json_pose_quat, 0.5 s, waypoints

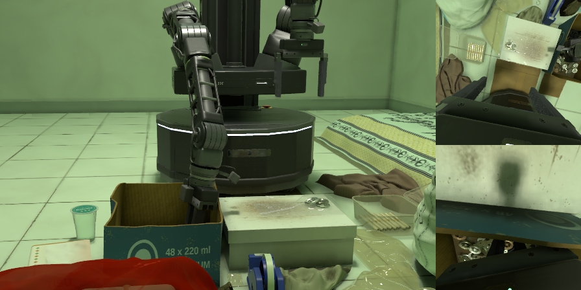R 632 -211 36, 7 -19 -98, 94 33 1, 19. L 448 106 381, 0 0 -100, 0 -100 0, 110. Camera 1707 -281 511, -97 12 -21, 12 99 1
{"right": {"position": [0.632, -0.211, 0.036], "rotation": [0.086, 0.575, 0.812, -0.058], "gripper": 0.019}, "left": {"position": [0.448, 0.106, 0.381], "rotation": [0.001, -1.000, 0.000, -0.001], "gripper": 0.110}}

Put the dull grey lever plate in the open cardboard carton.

{"right": {"position": [0.632, -0.209, 0.078], "rotation": [0.069, 0.585, 0.807, -0.045], "gripper": 0.030}, "left": {"position": [0.478, 0.101, 0.346], "rotation": [-0.053, -0.989, 0.125, -0.052], "gripper": 0.070}}
